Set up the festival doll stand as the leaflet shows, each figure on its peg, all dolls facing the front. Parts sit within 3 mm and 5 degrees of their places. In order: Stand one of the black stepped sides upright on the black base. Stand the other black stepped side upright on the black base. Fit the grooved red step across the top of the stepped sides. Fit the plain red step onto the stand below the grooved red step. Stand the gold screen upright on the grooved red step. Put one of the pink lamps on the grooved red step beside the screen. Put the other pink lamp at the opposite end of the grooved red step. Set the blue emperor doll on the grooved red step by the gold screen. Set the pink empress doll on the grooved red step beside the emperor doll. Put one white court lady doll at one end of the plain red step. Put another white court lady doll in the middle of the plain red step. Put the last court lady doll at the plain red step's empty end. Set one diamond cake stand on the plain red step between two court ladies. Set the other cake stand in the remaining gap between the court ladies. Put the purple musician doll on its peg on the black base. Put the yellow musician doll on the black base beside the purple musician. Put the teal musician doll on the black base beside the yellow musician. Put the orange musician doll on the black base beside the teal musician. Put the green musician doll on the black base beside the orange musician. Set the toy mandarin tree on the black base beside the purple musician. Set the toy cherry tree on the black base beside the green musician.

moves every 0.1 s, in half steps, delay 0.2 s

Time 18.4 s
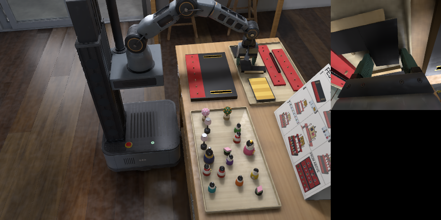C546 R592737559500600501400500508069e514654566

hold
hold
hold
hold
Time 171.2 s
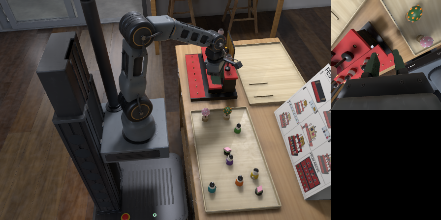C546 R545707484514599495446504416045e467621457

R503530379495572503500
R505530379493572504500
R503532379492570502500
R503532379490570501500
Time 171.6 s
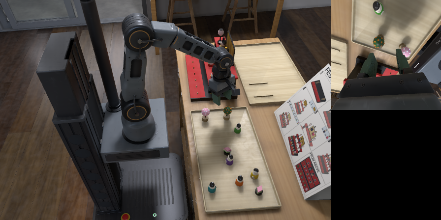C546 R545712461507599489413500451048e469621455

R504530383488568501500
R503530389487564499500
R502530408489552497500
R502528431491538498500
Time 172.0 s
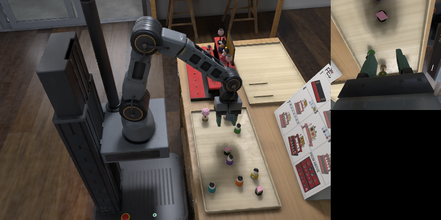C546 R546719435497598482400497502048e477623450

R503524458494524500500
R503520479496512499500
R500512494498504499500
hold
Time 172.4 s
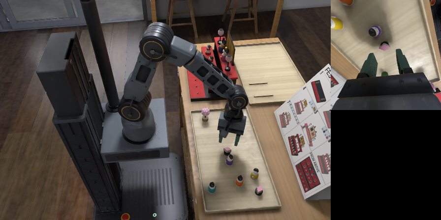C546 R547725419492597478405499532048e485626446

hold
R502500499
hold
hold
hold
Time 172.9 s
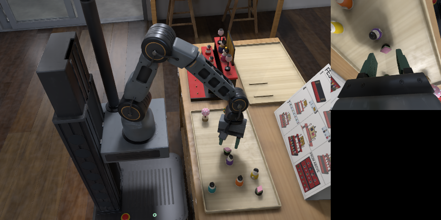C546 R547726418492597477406500534048e486626445

R500504500
R499508498
R499518496
R498528494500502500500
R498534494
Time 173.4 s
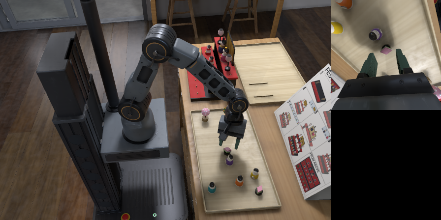C546 R547728418492597477406500534048e487627445

R498534492
R498524494
R499514498500500500477
hold
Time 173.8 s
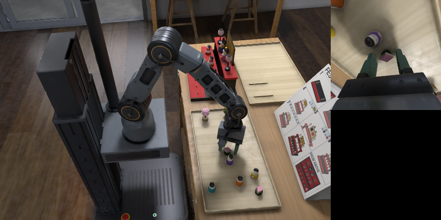C546 R546735416491597477406500535048e491629443

hold
hold
hold
hold
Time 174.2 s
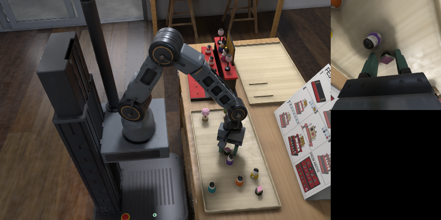C546 R546736416492597477406500535040e491629443

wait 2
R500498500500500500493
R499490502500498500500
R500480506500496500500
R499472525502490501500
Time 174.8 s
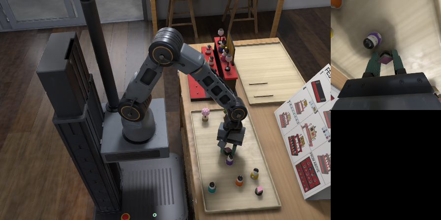C546 R546735416492597477406500534031e491629443

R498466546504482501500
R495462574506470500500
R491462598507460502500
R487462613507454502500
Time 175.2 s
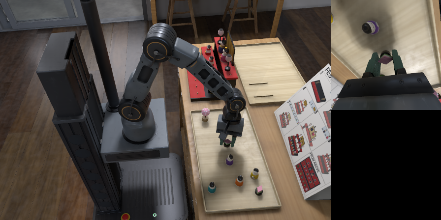C546 R546729424494597478403499524031e486626446

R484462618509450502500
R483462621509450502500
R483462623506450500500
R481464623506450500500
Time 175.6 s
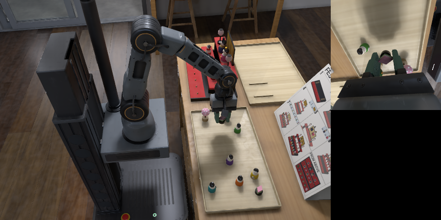C546 R542719452501598483401498484032e473622454

R481466621506448500500
R483466621506448498500
R486466624504450499500
R488468623503450497500
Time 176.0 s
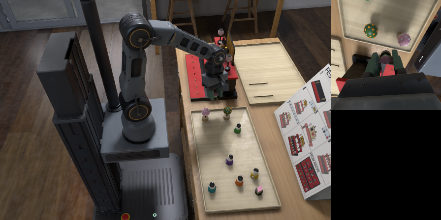C546 R539712475506599487413499451031e467621456

R490470625503448497500
R494474624501448496500
R500480624499448496500
R505486625499448496500
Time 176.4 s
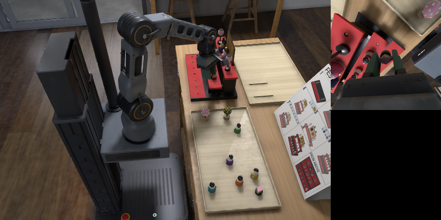C546 R536704506514599492442502419031e468622462

R511490625498450494500
R518498621498450494500
R521508617498452494500
R522522598498460494500
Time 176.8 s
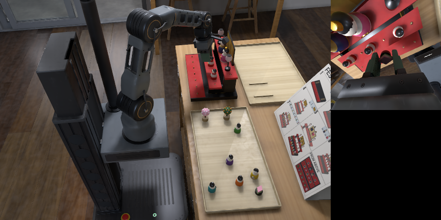C546 R538702533520598496477501403031e475626474

R522534575498468494500
R517540547499480496500
R511544524501490498500
R505540509501496498500
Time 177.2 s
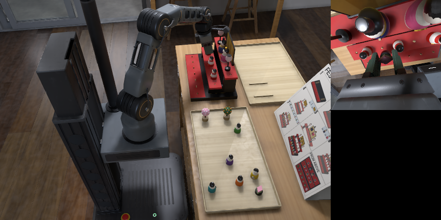C546 R541707549523597500500500400031e480631484

R502532501
R500518500
hold
hold
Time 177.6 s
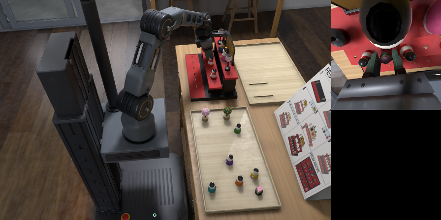C546 R542715551524597501502500400031e483634488

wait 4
R500502500
hold
R499504498499502498500
R499504498
R500504500
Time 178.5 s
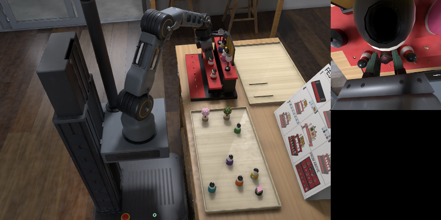C546 R542716551525597500502500400031e483634488

R500506500
R500508500
R500508500
R500506500
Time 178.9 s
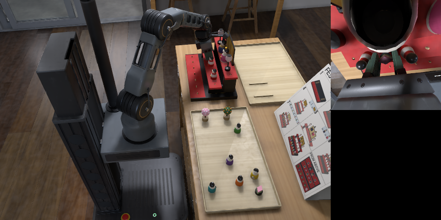C546 R542717551525597500501500400031e483634489

R499506498
R499508498
R500508500
hold
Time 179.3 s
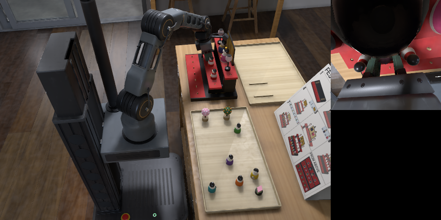C546 R542719551525597500501500400031e483635489

hold
R500504500500500500510
R500504500500500500508
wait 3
R500500500
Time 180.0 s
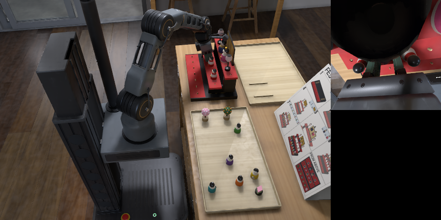C546 R542719551525597500501500400031e484635489

R500488500
R500472500
R499458498
R498448494
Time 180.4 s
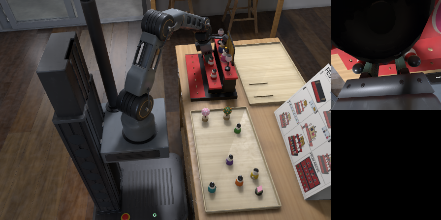C546 R542718551525597500501500400039e483634489

R499450480500502500500
R495456458500506500500
R493468429500508500500
R492482403500510500500
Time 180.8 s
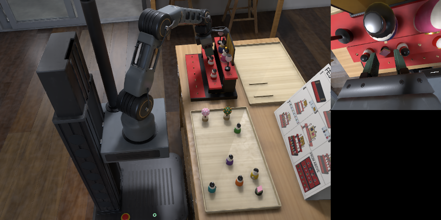C546 R542707547525597500500500400039e480630483

R493492384501510502500
R496496377501512502500
R499500374498512501509
R504504375498512501500
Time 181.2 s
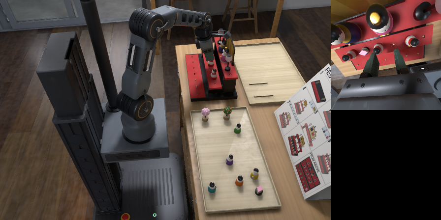C546 R540704525525597499493501400039e472623468

R509506373499512502500
R512510375501514502500
R516512374500514500500
R518514373498512501500
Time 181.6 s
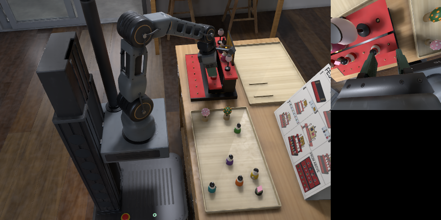C546 R541705497524597497484501401048e464621457

R520516374498512501500
R522516376498512501500
R526516375498514501500
R528516374498514501500
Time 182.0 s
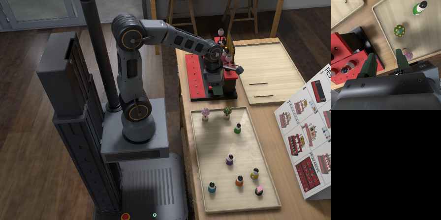C546 R545707473523597495475501403048e461620454

R529516376498512501500
R529518376498512499500
R531518376498512499500
R530516374498512501500
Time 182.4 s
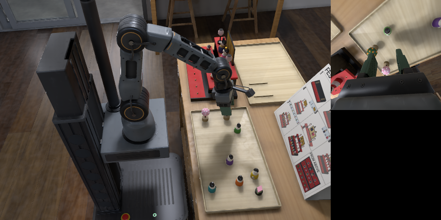C546 R551711443522597493465501406048e468621451

R530516374498514501500
R529518376499514498500
R528518374499512498500
R528518372498512501500
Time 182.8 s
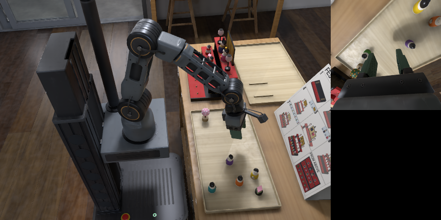C546 R556714419521597490457500410048e477623446

R527520377498512501500
R524520382498512499500
R518522398498510499500
R514526420498508499500
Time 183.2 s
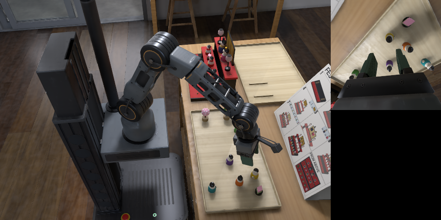C546 R562718392520597489449500414048e488629435

R509528448498506499500
R505526474
R503520489
R501510498500500500500
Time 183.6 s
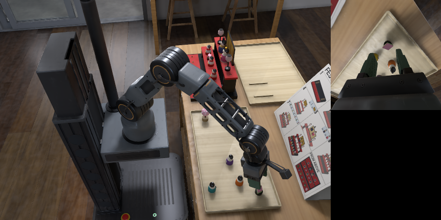C546 R565724375520597487444500417048e494636425

R500502500
hold
hold
hold
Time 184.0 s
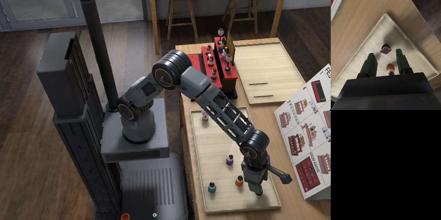C546 R565726373520597486444500417048e496637424

R500504500
R502510499
R504520499
R505528497500498500500
R505532497
R505534497
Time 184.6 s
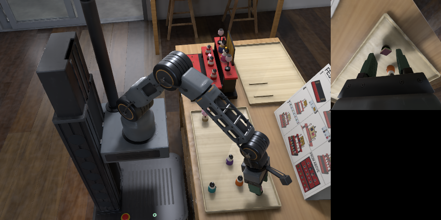C546 R566728373520597486444500417048e497638423

R505524497
R503514497500500500477
hold
hold
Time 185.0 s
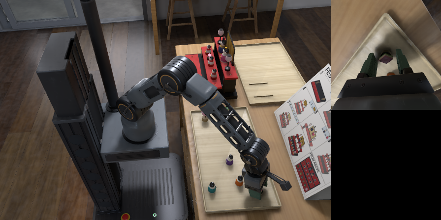C546 R567735372520597487445500417048e499641421

hold
hold
hold
R500498500
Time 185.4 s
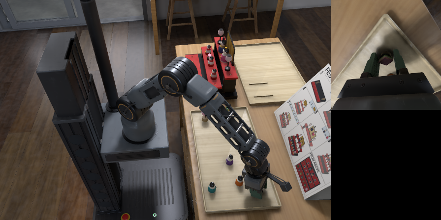C546 R567736372520597487445500417032e500641421

R501484502500500500493
R499466504
R493454512500498500500
R486448526500496500500
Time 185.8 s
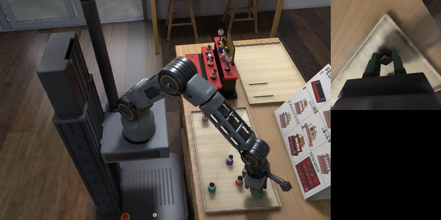C546 R567734372520597487445500417031e499641421

R475446552500494500504
R467450577501492502500
R462458597501488502500
R461466610501486502500
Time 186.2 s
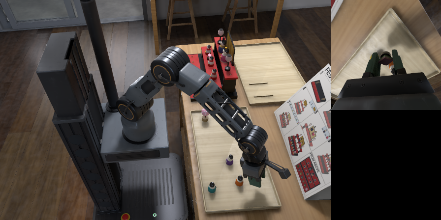C546 R564723379521597487447500415031e493634427

R465474617502486501500
R470478620502486501500
R472482619502486501500
R476482620502486501500
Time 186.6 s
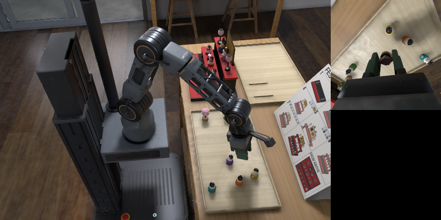C546 R555715405521597489456500410031e477623443

R481484623500486500500
R486484624500486500500
R488484623502486501500
R490484623502486501500
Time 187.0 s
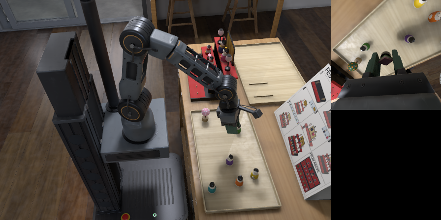C546 R550711432522597491466499406031e466621451

R492484624502486499500
R494484624502486499500
R496486623502486501500
R496486625502486501500
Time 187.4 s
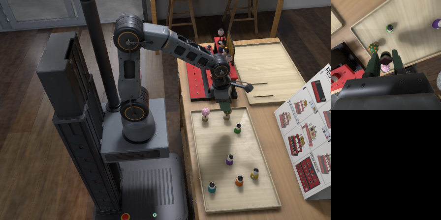C546 R548708455523597493475499403031e462620453

R496486625502486499500
R495486626502486499500
R495490626500486500500
R494496624500486500500
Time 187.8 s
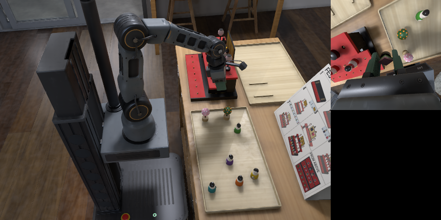C546 R546704486523597496486500401031e465621457

R491504620502486499500
R489512615502486499500
R491524596502488499500
R493534572502492499500
